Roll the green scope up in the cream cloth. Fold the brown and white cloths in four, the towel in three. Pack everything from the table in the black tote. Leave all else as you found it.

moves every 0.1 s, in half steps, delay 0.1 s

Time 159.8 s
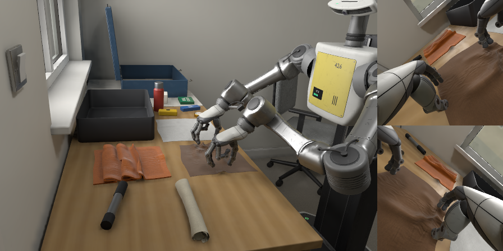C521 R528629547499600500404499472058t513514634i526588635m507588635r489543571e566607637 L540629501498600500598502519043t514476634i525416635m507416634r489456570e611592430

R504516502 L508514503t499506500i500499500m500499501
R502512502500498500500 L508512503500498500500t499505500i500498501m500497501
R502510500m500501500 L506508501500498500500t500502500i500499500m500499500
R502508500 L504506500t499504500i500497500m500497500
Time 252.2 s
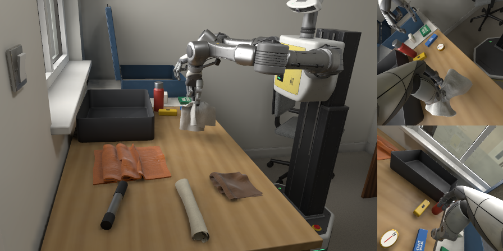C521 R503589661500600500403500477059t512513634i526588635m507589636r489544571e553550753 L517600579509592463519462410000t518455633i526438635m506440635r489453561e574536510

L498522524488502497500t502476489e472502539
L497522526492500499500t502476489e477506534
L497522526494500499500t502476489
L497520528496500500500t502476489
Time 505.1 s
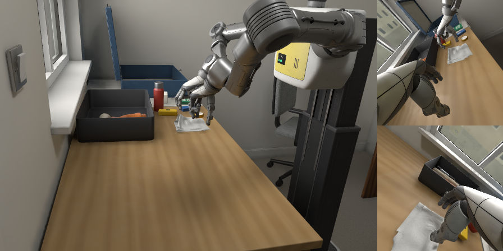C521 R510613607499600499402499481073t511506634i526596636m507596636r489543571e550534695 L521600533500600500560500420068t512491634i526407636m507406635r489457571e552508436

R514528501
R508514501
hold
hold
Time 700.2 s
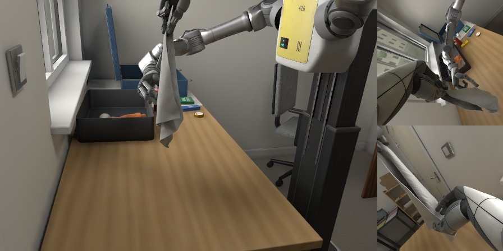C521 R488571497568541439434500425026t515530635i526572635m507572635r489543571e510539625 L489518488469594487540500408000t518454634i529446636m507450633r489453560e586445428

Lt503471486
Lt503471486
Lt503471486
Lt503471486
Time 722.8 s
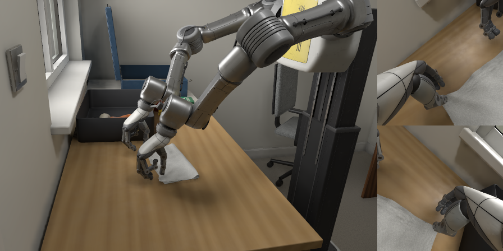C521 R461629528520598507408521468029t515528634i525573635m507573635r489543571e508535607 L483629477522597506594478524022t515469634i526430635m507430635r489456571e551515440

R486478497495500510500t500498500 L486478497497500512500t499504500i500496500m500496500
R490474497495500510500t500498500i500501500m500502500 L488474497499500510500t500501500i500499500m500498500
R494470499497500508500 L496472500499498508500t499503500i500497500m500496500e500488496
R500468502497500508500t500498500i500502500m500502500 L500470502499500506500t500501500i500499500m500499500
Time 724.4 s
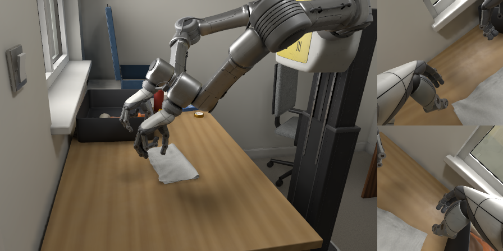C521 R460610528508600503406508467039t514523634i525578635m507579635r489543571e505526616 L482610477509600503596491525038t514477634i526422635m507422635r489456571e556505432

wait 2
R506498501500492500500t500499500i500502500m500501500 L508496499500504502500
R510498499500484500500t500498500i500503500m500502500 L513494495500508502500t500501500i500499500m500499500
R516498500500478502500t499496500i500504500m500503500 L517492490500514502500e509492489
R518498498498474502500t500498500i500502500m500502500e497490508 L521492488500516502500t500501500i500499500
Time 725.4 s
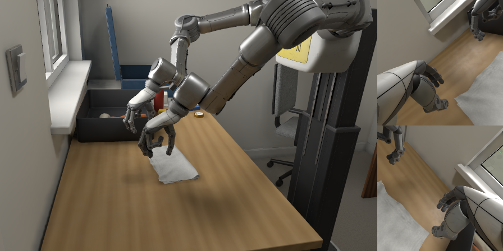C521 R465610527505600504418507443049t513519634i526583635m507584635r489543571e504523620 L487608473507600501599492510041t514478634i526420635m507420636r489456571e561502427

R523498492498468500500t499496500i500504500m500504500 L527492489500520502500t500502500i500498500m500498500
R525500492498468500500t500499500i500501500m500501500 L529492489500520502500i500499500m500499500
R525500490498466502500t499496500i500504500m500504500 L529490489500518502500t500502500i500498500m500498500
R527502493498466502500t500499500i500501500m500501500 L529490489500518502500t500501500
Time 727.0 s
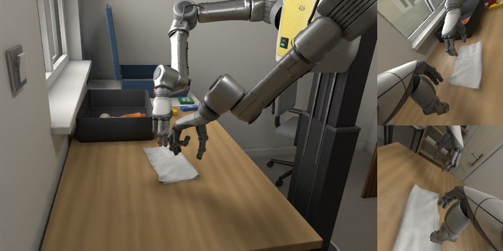C521 R488615514500600500498500400074t511506634i526596635m507596635r489543571e501508606 L510603463502600499590498457057t513486634i526412635m507412636r489456571e585495411

R525522486498468500500t499496500i500504500m500504500 L537492496500518502500t499503500i500497500m500497500
R519526492498468500500t500498500i500502500m500502500 L535494493502518500500t500501500i500499500m500499500
R512534497498468500500t499496500i500505500m500505500 L535494493502518500500t499503500i500497500m500497500
R506542501500472500500t499495500i500505500m500505500 L535492495502518500500t500502500i500499500m500499500
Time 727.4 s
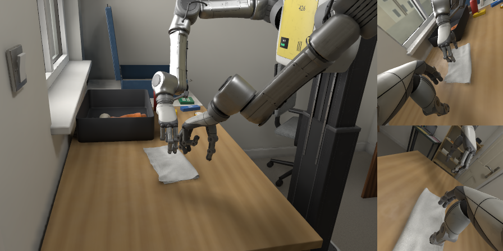C521 R493620511500600498521498402082t511502634i526600635m507600635r489543571e503503590 L517601462501600499584499446062t512488634i526410635m507410636r489456571e591494409

R504546502500482500500e516544463 L532492497500516500500t500503500i500497500m500498500
R504542504500490500500e509554489 L526494499500514500500
R501534506e506548499 L520496500500510500500t500502500m500498500
R502522504e506532497 L514496499500506500500
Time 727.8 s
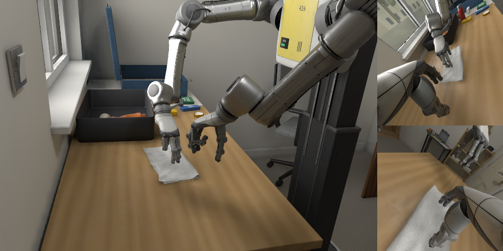C521 R494629511501600498536498407091t510497634i526604635m507604635r489543571e506510582 L523600461500600500577500436067t512491634i526407635m507408636r489456571e595492407

R504510500e504520496 L510496501500504500500
Re502512496 L504498500
R502498502
R500498504
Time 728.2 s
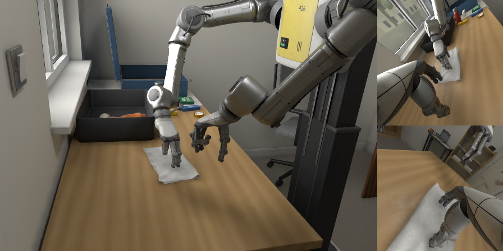C521 R494632511501600498536498407091t510497634i526604635m507604635r489543571e506514583 L525600460500600500575500434069t512492634i526407635m507406636r489456571e596491407

hold
hold
hold
R502498504 L502496504
hold
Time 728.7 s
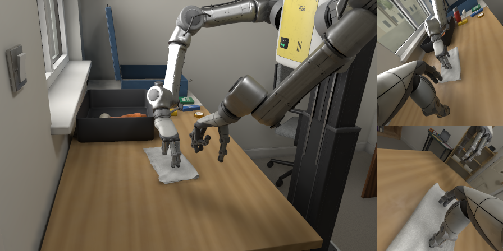C521 R494632511501600498536498407091t510497634i526604635m507604635r489543571e506514583 L525600460500600500575500434069t512492634i526407635m507406636r489456571e596491407

L500498504
hold
hold
R502500502
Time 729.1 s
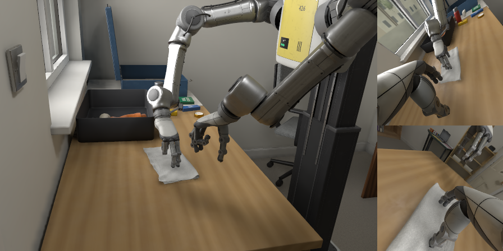C521 R493632511501600498536498407091t510497634i526604635m507604635r489543571e506514583 L524600461500600500575500434069t512492634i526407635m507406636r489456571e596491407

R502502502
R504506502
R504506502
R502506502
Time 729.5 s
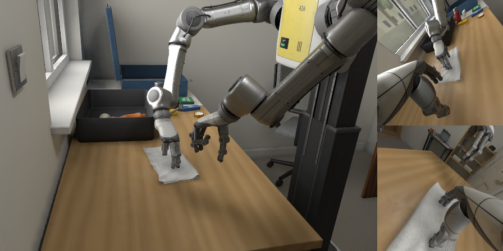C521 R494633511501600498536498407091t510497634i526604635m507604635r489543571e507515583 L525600460500600500575500434069t512492634i526407635m507406636r489456571e596491407

R502506502
R502506502
R502506504t500501500
R502506504m499501500
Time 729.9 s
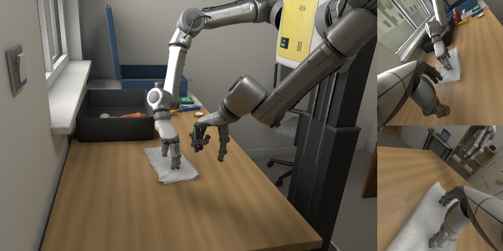C521 R493634511500600498536498407092t510496634i526604635m507604635r489543571e507516583 L525600461500600500575500434069t512492634i526407635m507406636r489456571e596491407

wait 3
Rt501503500i500498500m500498500
Rt500509501i500495501m500495501r500500499
R502504502t501519501i499490501m500490500r500500497
Rt501524501i499489501m500487500
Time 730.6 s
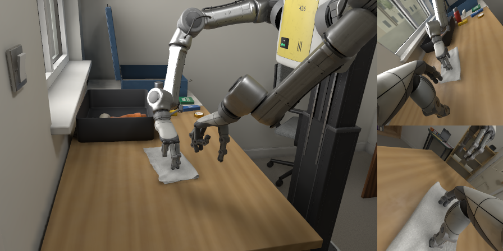C521 R493634511500600498536498407088t510498634i526601636m507603635r489543571e507516582 L525600461500600500575500434069t512492634i526407635m507406636r489456571e596491407

Rt501528499i499488500m500487499r500500497
Rt501519499i500491500r500500497
Rt499511499i500496500
R506506503t498496500i500503500m500503501r500500501
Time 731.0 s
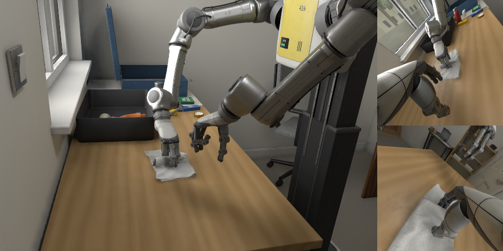C521 R493634511500600499536499407052t514520634i525589636m507588634r489543567e507516582 L525600461500600500575500434069t512492634i526407635m507406636r489456571e596491407

Rt497487500i501508499m500508501r500500504
Rt497484500i501509499m500509501r500500505
Rt497483499i501507499
Rt498486499i500503500
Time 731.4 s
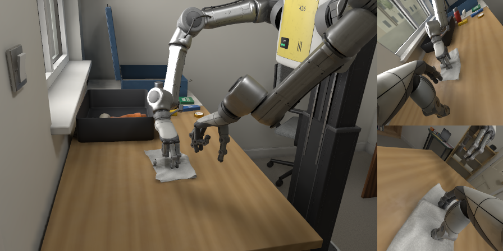C521 R493634510500600499536499407070t512510634i526597635m507596635r489543571e507516582 L525600460500600500575500434069t512492634i526407635m507406636r489456571e596491407

Rt498490499m500502500
hold
Rt500501500i500499500m500499500 L502498502
R502506504t501513501i500495500m500495500r500500499
Rt501525500i499489500m500489499r500500497
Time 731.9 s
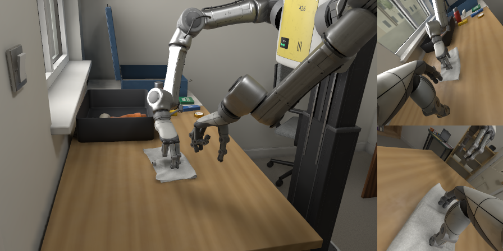C521 R493634511500600498536498407083t510499633i526598635m507597635r489543571e507516583 L525600461500600500575500434069t512492634i526407635m507406636r489456571e596491407

Rt502534498i499485500m499485498
Rt502531496i499486499m499487498r500500497
Rt501518497i500489499m500490499r500500497
Rt499504499i500494499m500496500
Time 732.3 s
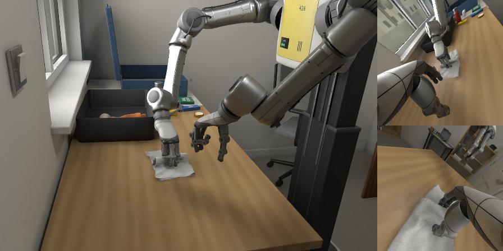C521 R493634511500600499536499407039t515528632i525585635m506582633r489543568e507516582 L525600461500600500575500434069t512492634i526407635m507406636r489456571e596491407

Rt497490502i500501501m500504502r500500501
Rt496480503i501508501m500512502r500500504
Rt496479502i501510501m500512502r500500505
Rt497480501i501510500m500509501
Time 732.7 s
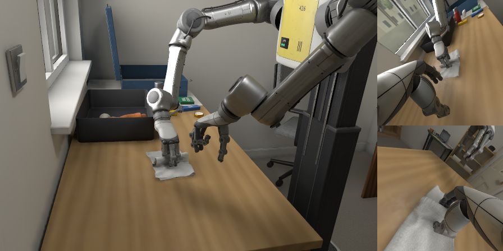C521 R493634511501600498536497407040t515527633i525583635m506584634r489543568e507517583 L525600461500600500575500434069t512492634i526407635m507406636r489456571e596491407

Rt497482501i500506500
Rt498485500
Rt498489500i500499500
Rt500501500i500496500m500498500
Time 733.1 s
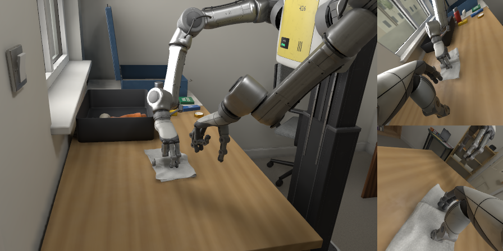C521 R493634510500600499536499407068t512509634i526594635m506592635r489543571e507516582 L525600460500600500575500434069t512492634i526407635m507406636r489456571e596491407

Rt501512500m500496500r500500499
R504506504t502524499i499492500m500490499r500500497
Rt503534495i499487499m500486497
Rt502531494i499486498m500486497r500500497
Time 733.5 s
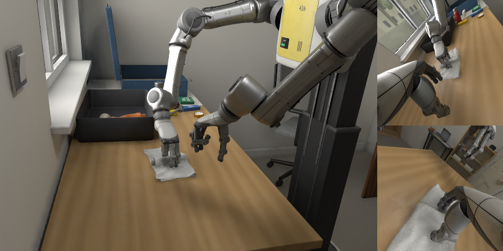C521 R493634511500600499536499407060t512512634i525589635m506587635r489543570e507516582 L525600461500600500575500434069t512492634i526407635m507406636r489456571e596491407

Rt501517497i500488499m500490499r500500497
Rt498503500i500493500m500496501
Rt497490503i500501501m500504502r500500501
Rt496480504i501507501m500510502r500500504
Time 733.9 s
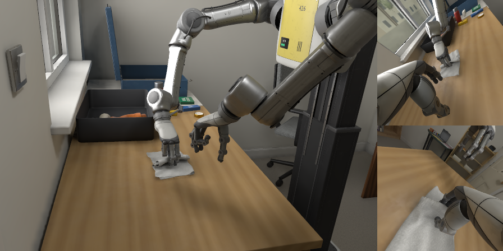C521 R493634510501600498536498407018t517540630i525576634m506573633r489543566e507517583 L525600460500600500575500434069t512492634i526407635m507406636r489456571e596491407

Rt496479503i501509501m500511502r500500505
Rt497481502i501509501m500508501
Rt497483501i501506500m500505500
Rt498486501m500504500
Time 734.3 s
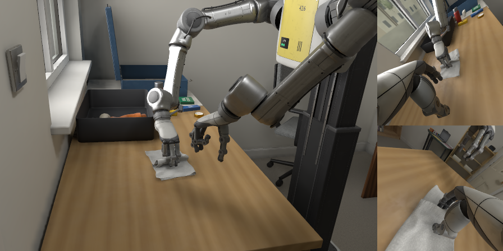C521 R493634511501600498536498407044t514523633i526584635m507584635r489543571e507516583 L525600461500600500575500434069t512492634i526407635m507406636r489456571e596491407

Rt498489500i500502500
Rt500499500i500497500m500497500
Rt501510500i499496500r500500499
Rt502521498i499491500m500492499r500500497
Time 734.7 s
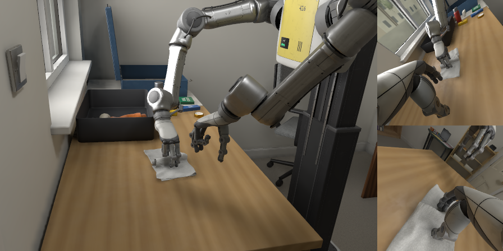C521 R493634511500600499536499407056t513515633i526587635m507586635r489543571e507516582 L525600460500600500575500434069t512492634i526407635m507406636r489456571e596491407

Rt503530494i499487498m500489497
R504506502t502528493i499487498m500488497r500500497
Rt500513497m500492499r500500497
Rt498500502r500500497
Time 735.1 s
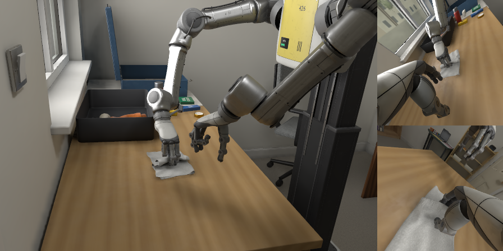C521 R493634511501600498536498407015t518543629i525574634m507574632r489543568e507516582 L525600460500600500575500434069t512492634i526407635m507406636r489456571e596491407

Rt497494504i500498501m500499502r500500497
R502504504t498493503i501500501r500501497
Rt498494502i501500501r500501497
Ri501499501r500501498
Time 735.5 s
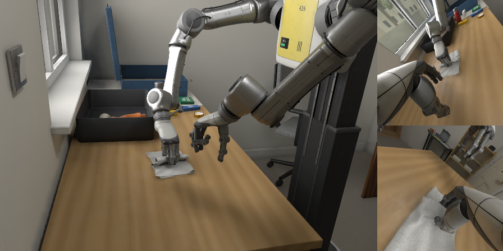C521 R493634511501600498536498407013t517542631i525571634m507570634r489544564e507517583 L525600461500600500575500434069t512492634i526407635m507406636r489456571e596491407

Rt499495502i500500501m500501501r500501500
R504508504t499494502i500501501r500501501
R503508506t498491502i500503501m500503501r500499504
R503506506t498487502i501506501m500505501r500499506
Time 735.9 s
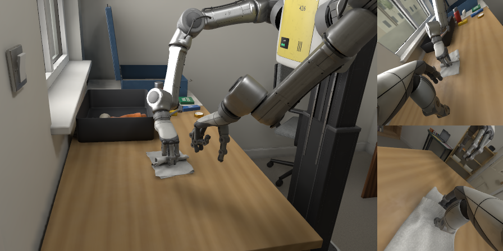C521 R493634510501600498536498407015t517539632i525570635m507570634r489545563e507517583 L525600460500600500575500434069t512492634i526407635m507406636r489456571e596491407

Rt498487502m500506501r500499506
Rt498487501i501506500r500499505
Rt498488501i500505500m500504500
Rt498488501i500505500r500500501
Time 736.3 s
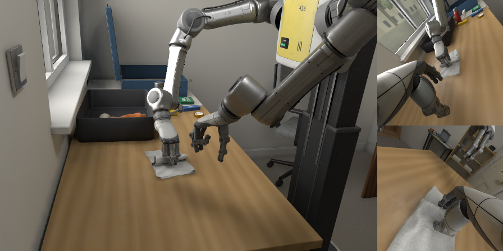C521 R493634511501600498536498407029t515530633i526575635m507575635r489543571e507516583 L525600461500600500575500434069t512492634i526407635m507406636r489456571e596491407

R502506504t498489502m500503501
Rt500498502i500498501m500498501
Rt500507499i500496500m500496499r500500499
R501506506t502519495i499490498m500491497r500500497
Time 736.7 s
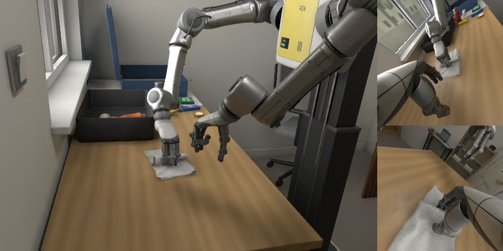C521 R493634511500600498536498407034t515527634i525577636m507576636r489543571e507516582 L525600461500600500575500434069t512492634i526407635m507406636r489456571e596491407

Rt502526492i499488497m500488496r500500497
Rt502522493i499489497m500490497r500500497
Rt500512496i499492498m500493498r500500497
R504502504t498502500i500496500m500497500r500500497
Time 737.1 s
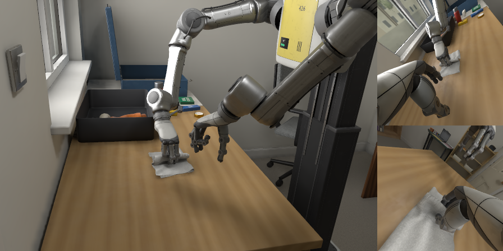C521 R493635511501600498536498407001t519549628i525566633m507565632r489543567e507517583 L525600460500600500575500434069t512492634i526407635m507406636r489456571e596491407

R504504504t498497502i500498501m500499501r500500497
Rt498495503i500499501m500500501r500501497
Rt498495503m500500501r500501497
R502506504t498496502m500501501r500500499
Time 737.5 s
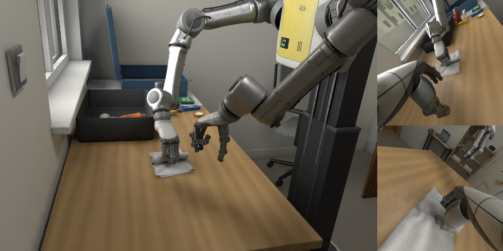C521 R493634511501600498536498407005t518544631i525565634m507565633r489544563e507517583 L525600461500600500575500434069t512492634i526407635m507406636r489456571e596491407

Rt498494502i501502501m500502501r500499503
Rt498490502i501504501m500504501r500499506
Rt498489502i501505501m500504501r500500508
Rt498488502i501505501m500504501
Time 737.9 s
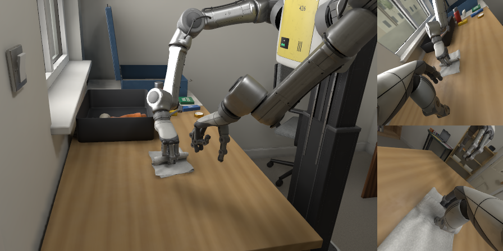C521 R493634511501600498536498407010t517540632i525566634m507567634r489543567e507517583 L525600461500600500575500434069t512492634i526407635m507406636r489456571e596491407

Rt498488503i501505502m500503502
Rt499494502i500503501m500502501
Rt500504500i500499500m500498500r500500499
R504508504t501512497i499494499m500494498r500500497
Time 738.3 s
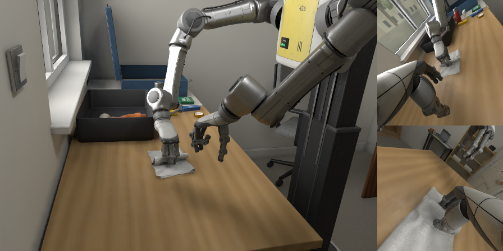C521 R493634511501600498536498407017t516536633i525568635m507569635r489544571e507516582 L525600461500600500575500434069t512492634i526407635m507406636r489456571e596491407

R504506504t501515495i499492498m500492497r500500497
Rt502520492i499489497m499490496r500500497
Rt501514494i499492497r500500497
R504506504t501515494i499491497m499492497r500500497
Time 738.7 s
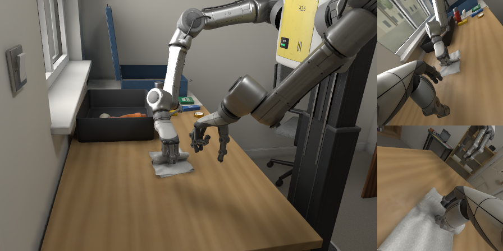C521 R493634511501600498536498407001t518546631i525563634m506563633r489544568e507517583 L525600460500600500575500434069t512492634i526407635m507406636r489456571e596491407

Rt501517493m500491497r500500497
Rt501517493i498490497m500490496r500501497
Rt501517493r500501497
Rt501518492i498489496r500501497
